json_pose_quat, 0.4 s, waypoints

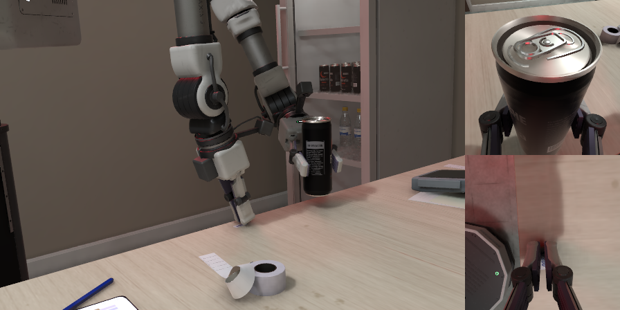R 540 -154 21, 22 22 -95, 71 -71 0, 4. L 668 -72 83, 38 -84 -38, -91 -41 0, 50. Camera 705 -997 311, -20 96 -21, 98 19 -6
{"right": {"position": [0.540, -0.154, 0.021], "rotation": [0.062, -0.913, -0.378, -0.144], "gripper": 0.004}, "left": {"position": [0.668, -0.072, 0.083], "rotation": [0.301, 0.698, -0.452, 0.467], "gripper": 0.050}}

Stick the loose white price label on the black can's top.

{"right": {"position": [0.539, -0.155, 0.021], "rotation": [0.062, -0.912, -0.378, -0.146], "gripper": 0.007}, "left": {"position": [0.668, -0.073, 0.084], "rotation": [0.300, 0.694, -0.453, 0.472], "gripper": 0.042}}
